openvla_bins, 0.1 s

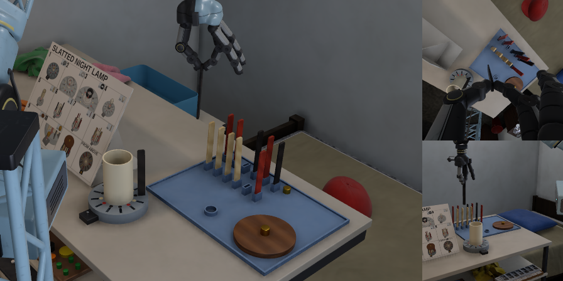R -23 -203 1689, 4 87 49, 99 4 -16, 0, tips 0 -13 175, 30 99 175, 0 10 177, -30 99 175. Base. Camera 1053, 5 -86 -51

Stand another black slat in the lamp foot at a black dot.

108 131 121 130 102 112 0 128 128 128 128 128 128 128 128 128 128 128 128 128 128 128
